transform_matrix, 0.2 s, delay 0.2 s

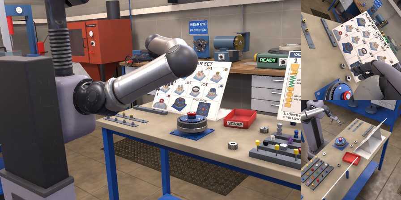R 415 -146 1023, 0 0 -100, 97 26 0, 81, tips 13 -10 103, 18 89 104, 3 90 105, -11 90 102. Base. Camera -565 -839 1268, 77 60 -24, 60 -80 -6
matrix: -0.259 0.966 -0.004 0.415 0.966 0.258 -0.004 -0.146 -0.003 -0.005 -1.000 1.023; gripper: 0.081; thumb: 0.013 -0.010 0.103; index: 0.018 0.089 0.104; middle: 0.003 0.090 0.105; ring: -0.011 0.090 0.102
base: 0.000 0.000 0.000

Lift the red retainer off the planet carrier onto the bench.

matrix: -0.259 0.966 -0.004 0.417 0.966 0.259 -0.003 -0.146 -0.002 -0.005 -1.000 1.022
base: 0.091 -0.028 -0.075
